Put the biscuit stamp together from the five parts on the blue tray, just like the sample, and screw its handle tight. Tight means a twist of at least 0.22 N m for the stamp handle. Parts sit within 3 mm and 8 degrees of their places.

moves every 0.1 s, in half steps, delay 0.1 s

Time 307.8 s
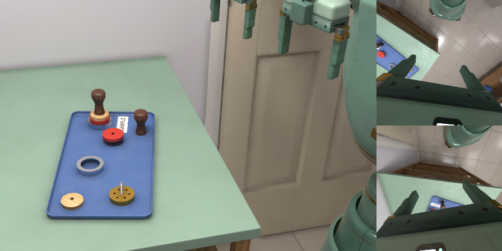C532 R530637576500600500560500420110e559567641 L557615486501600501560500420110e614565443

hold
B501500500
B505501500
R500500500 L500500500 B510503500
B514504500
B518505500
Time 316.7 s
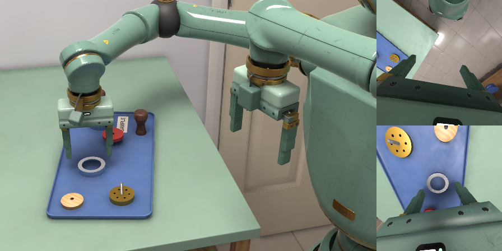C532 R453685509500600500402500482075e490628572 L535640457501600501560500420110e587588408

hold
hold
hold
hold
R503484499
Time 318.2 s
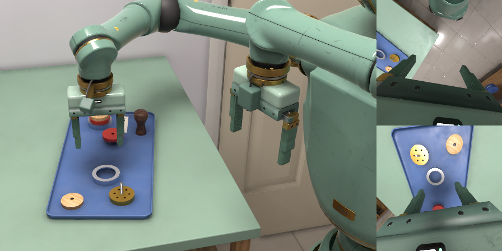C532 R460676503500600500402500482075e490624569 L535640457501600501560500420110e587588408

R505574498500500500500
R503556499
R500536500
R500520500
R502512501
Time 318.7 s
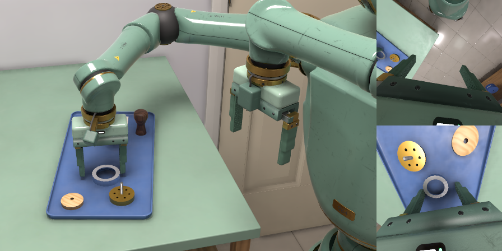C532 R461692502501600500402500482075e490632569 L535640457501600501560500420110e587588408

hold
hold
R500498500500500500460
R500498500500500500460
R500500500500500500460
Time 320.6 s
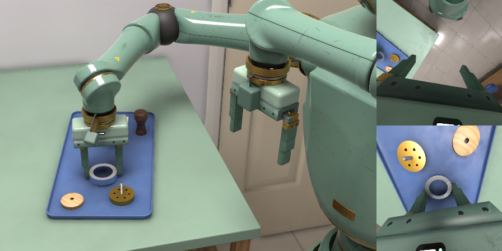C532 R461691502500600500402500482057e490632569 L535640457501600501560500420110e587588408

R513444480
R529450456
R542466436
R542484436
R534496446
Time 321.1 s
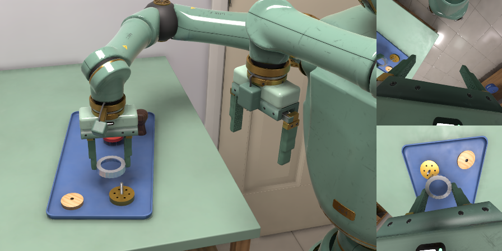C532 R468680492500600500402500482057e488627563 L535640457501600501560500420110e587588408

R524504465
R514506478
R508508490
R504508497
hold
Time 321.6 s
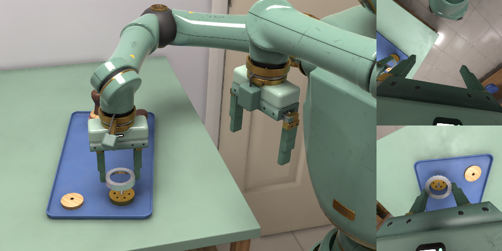C532 R473681484501600500402500482057e487628556 L535640457501600501560500420110e587588408

hold
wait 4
R501500503
R502500505
R502500508
R501500507
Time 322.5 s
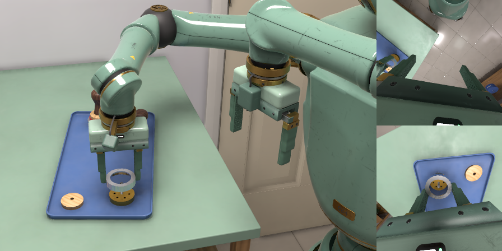C532 R473682485501600500402500482057e487628557 L535640457501600501560500420110e587588408

R502500505
R502502505
R501506503
R502510501
R502510501
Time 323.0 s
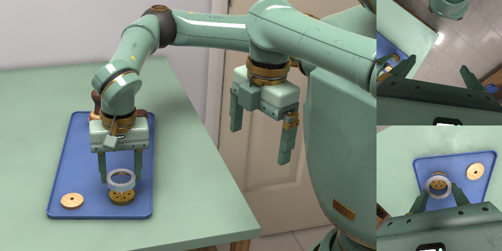C532 R473683486501600500402501482057e487629558 L535640457501600501560500420110e587588408

R500510500
R500510500
R502510501
R502508501
R502508501
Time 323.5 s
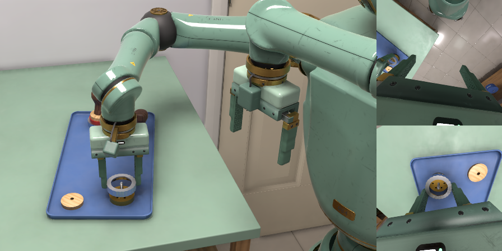C532 R473687486501600500402501482057e487630558 L535640457501600501560500420110e587588408

R500510500
R500510500
R502510501
R502510501
R502508501
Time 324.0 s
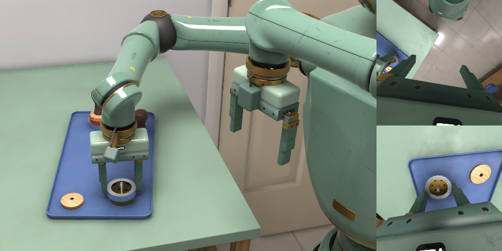C532 R473690486501600500402501482057e487632558 L535640457501600501560500420110e587588408

R500508500
R500510500
R502508501
R502506501
R502504501
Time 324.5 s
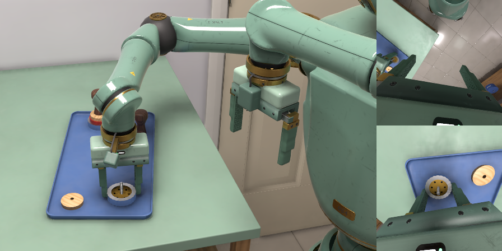C532 R473692486501600499402500482057e487633558 L535640457501600501560500420110e587588408

R502502501
hold
R500502500
hold
R502498501
hold
R500498500
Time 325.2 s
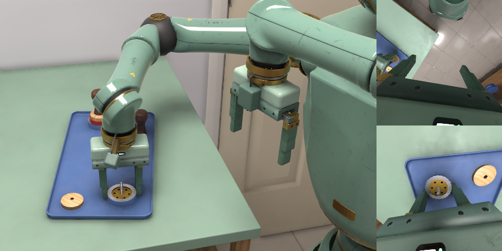C532 R473693486501600499402501482057e487634558 L535640457501600501560500420110e587588408

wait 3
R502500501500500500510
hold
hold
R500498500
R500496500
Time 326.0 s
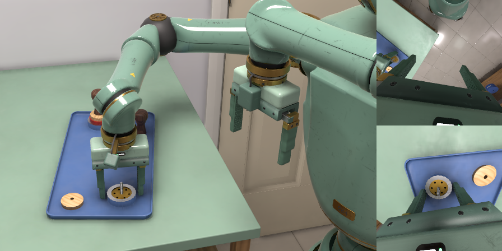C532 R473693486501600500402501482067e487634558 L535640457501600501560500420110e587588408

R503482499
R502462501502500501500
R499434506506502501500
R498410515511502501500
R496404532519504503500
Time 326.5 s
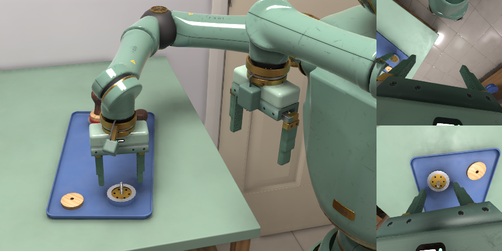C532 R472682487500600503402500483067e487629557 L535640457501600501560500420110e587588408

R491412550526506503500
R485426569532508504500
R482446586535508503500
R481472597537508504500
R479500600537508502500
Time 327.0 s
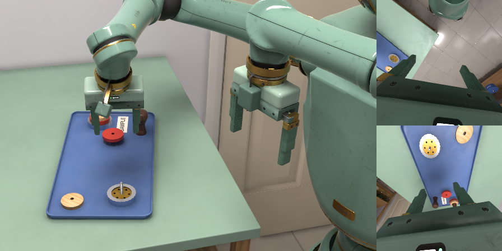C532 R468663505497596528401500488067e489612559 L535640457501600501560500420110e587588408

R481530592537508502500
R482552582537508502500
R487568561531506501500
R493574542524506502500
R498564524515504502500
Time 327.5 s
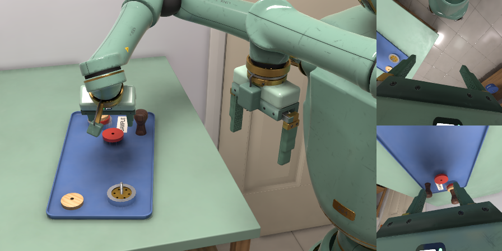C532 R464676525498583556400501496067e490611561 L535640457501600501560500420110e587588408

R499544511508500502500
R500526504
R502514501500500500500
R502506501
hold
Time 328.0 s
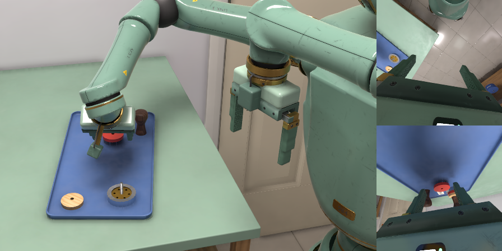C532 R463685528498580561400500497067e488617559 L535640457501600501560500420110e587588408

hold
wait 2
R501492503493500501500
R501486507482500499500
R500490516467500498500
R498496524455500498500
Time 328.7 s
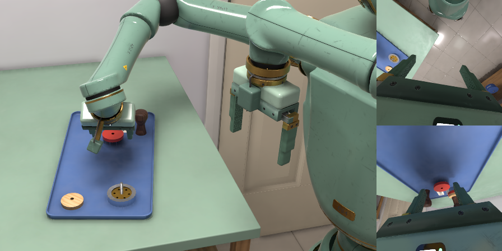C532 R463684528498583555400500497067e489617563 L535640457501600501560500420110e587588408

R497504526447500501500
R498510524445500500500
R499518522450500500500
R498522520457500499500
R499522513473500499500
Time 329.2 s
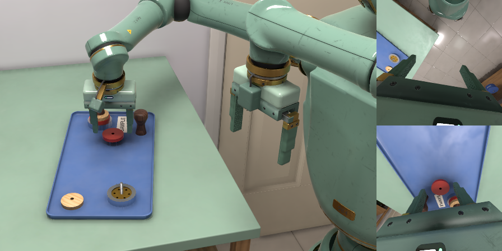C532 R462685534500599512400500496067e499625590 L535640457501600501560500420110e587588408

R501520507
R501516503497500501500
R501510503498502499460
R501504503500500500460
R500502500500500500460
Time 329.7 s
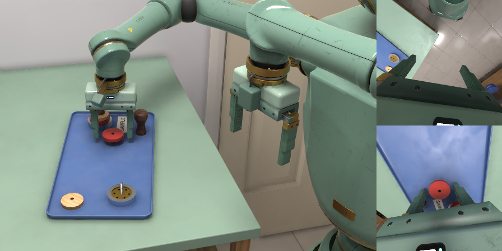C532 R462690536500600500400500497056e503628596 L535640457501600501560500420110e587588408

R501500498500500500490
R502500501500500500490
R502500501500500500490
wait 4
R502484496
R504466489
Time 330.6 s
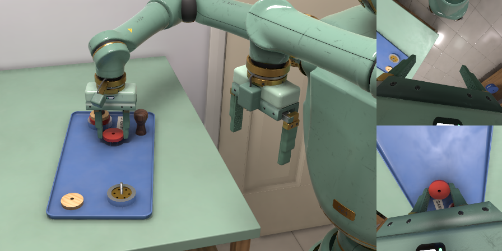C532 R462690536500600500400500497049e503628596 L535640457501600501560500420110e587588408

R508454461500502500500
R513452432500506500500
R518462409500508500500
R521472400500508500500
R522480398500510500500
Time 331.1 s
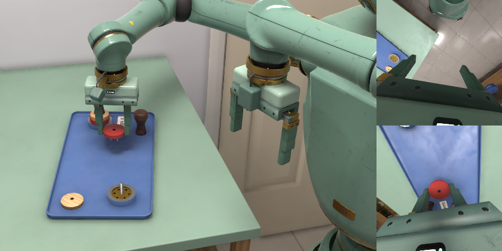C532 R465680523500600500400500501049e498625588 L535640457501600501560500420110e587588408

R522486398500512500500
R522492398500510500500
R522496398499508502500
R521502409497508501500
R516508425
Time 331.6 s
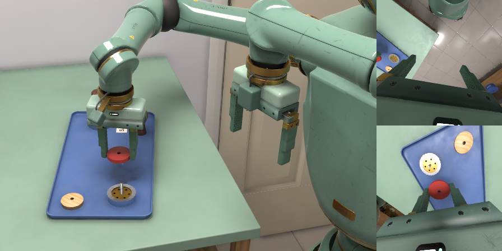C532 R471677495501600501401500510049e489623565 L535640457501600501560500420110e587588408

R509516455499502502500
R504522484
R501520498
R501512503
hold
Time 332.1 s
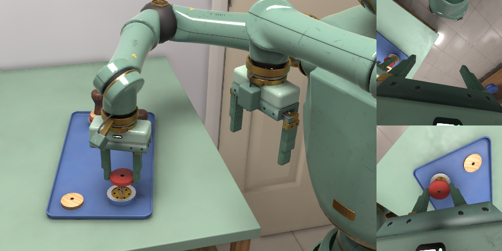C532 R474682484500600500401500512049e487625556 L535640457501600501560500420110e587588408

R502500501
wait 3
R500500500
R497504501
R496508503
R497510501
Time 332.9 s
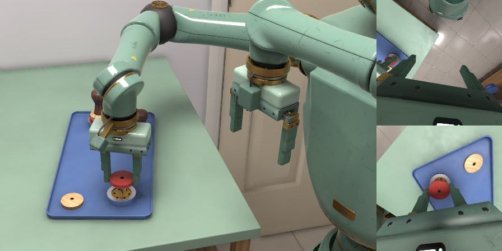C532 R473683484500600500401500512049e487626556 L535640457501600501560500420110e587588408

R500508500
R500508500
R502508501
R502508501
R500508500
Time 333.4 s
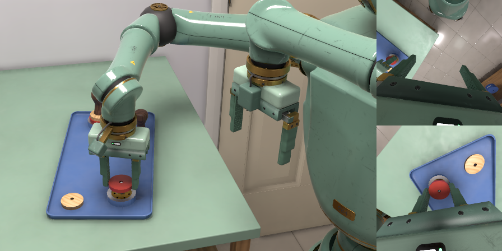C532 R473686484500600500401500512049e487627556 L535640457501600501560500420110e587588408

R500508500
R502508501
R502508501
R499508502
R500508500
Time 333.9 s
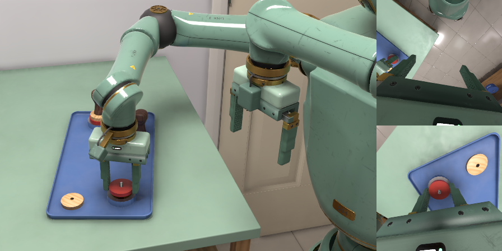C532 R473688484500600500401500512049e487628556 L535640457501600501560500420110e587588408

R502508501
R502506501
R502504501
R500502500
R500504500
hold
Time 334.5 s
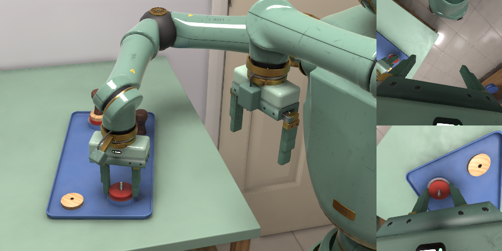C532 R473690484500600500401500512049e487629556 L535640457501600501560500420110e587588408

R500500500
hold
hold
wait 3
R502500501500500500510
hold
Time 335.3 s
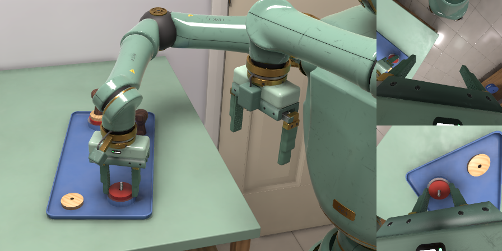C532 R473690484500600500401500512050e487629556 L535640457501600501560500420110e587588408

hold
hold
R502492501
R502480501
R496466498500504500500
R486460497500514500500
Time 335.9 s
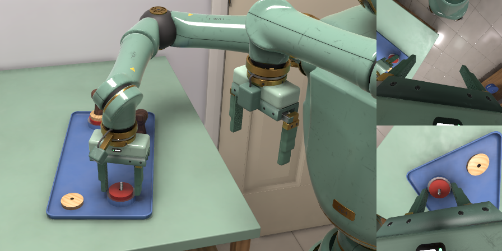C532 R473689484500600500401500512059e487628556 L535640457501600501560500420110e587588408

R470462493500528500503
R453474490500540500500
R441486488500546500500
R436496488500548500500
R441504488499544502500
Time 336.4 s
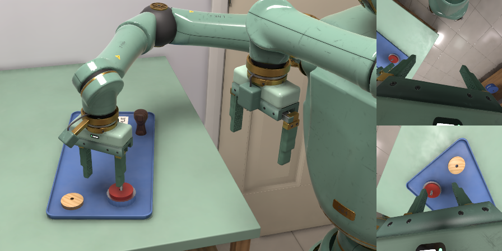C532 R463681482501600500408501540062e487625551 L535640457501600501560500420110e587588408

R447510489499536502500
R459514491501526503500
R473516494501516503500
R485514498
R494510499500502500500
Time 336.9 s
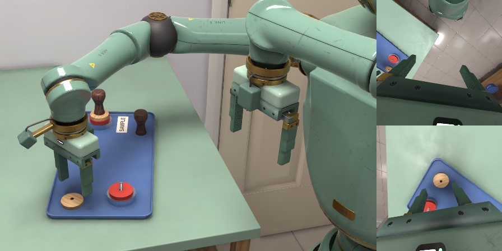C532 R450684479501600500425500566062e487627542 L535640457501600501560500420110e587588408

R498508499
hold
hold
hold
hold
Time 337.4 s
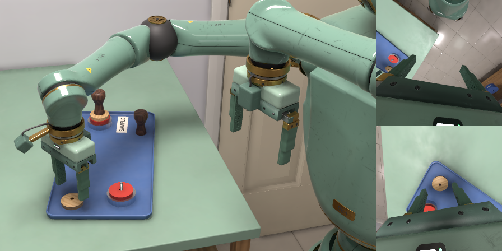C532 R449686479501600500425501566062e487628541 L535640457501600501560500420110e587588408

hold
R500512500
R498526499
R498532499
R500528500
R502520501
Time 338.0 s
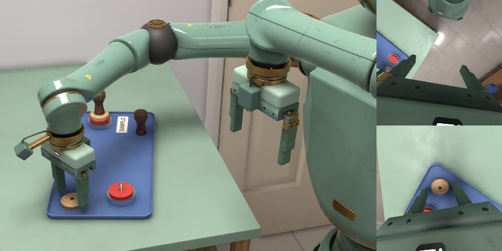C532 R449691479501600500425501566062e487631540 L535640457501600501560500420110e587588408

R502512501499500502500
hold
hold
hold
R500498500500500500460
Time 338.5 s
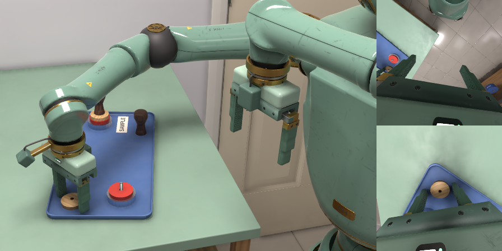C532 R449694479500600500425500566062e487633540 L535640457501600501560500420110e587588408

R500498500500500500460
R502500501500500500460
R502498501500500500490
R502498501500500500490
R500498500500500500490
hold
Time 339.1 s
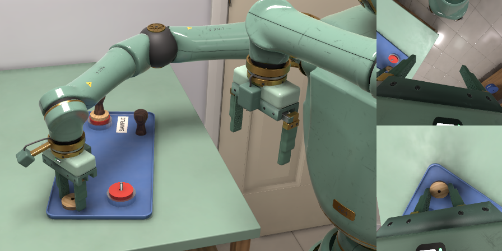C532 R449694479500600500425501566043e487632540 L535640457501600501560500420110e587588408

hold
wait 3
R503486499
R506470501
R524454506
R545444509
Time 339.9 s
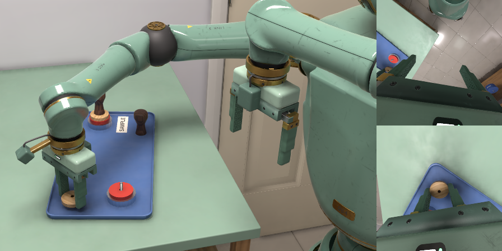C532 R449691479500600500425500566043e487631541 L535640457501600501560500420110e587588408

R568452513
R583468516
R580484517
R567496514
R550504509
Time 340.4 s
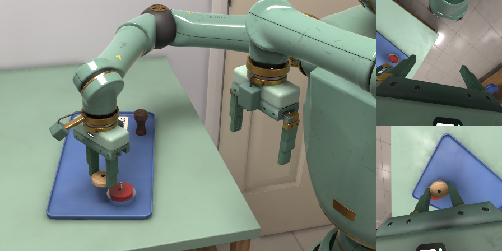C532 R466680482499600499425500566043e487626553 L535640457501600501560500420110e587588408

R531508506
R514508503
R506508501
hold
hold
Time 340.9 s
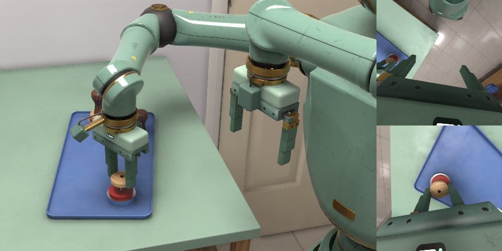C532 R474682484500600500425500566043e487627556 L535640457501600501560500420110e587588408

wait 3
R499500502
hold
R496502503
R496502503
R498502504
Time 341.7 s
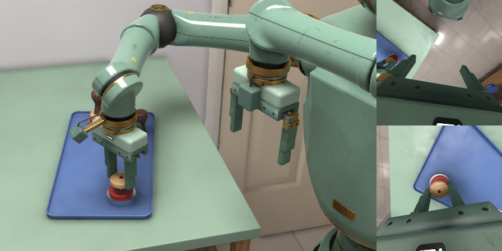C532 R473683484500600500425500566043e487628556 L535640457501600501560500420110e587588408

R499506502
R500508500
R502510501
R502510501
R500508500
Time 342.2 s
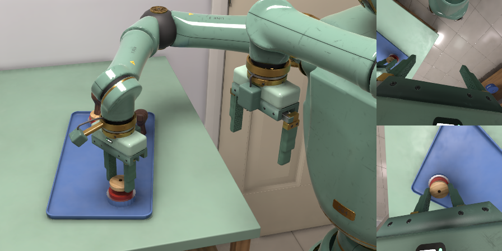C532 R473685485500600500425500566043e487629556 L535640457501600501560500420110e587588408

R500508500
R502508501
R502508501
R502506501
R500504500
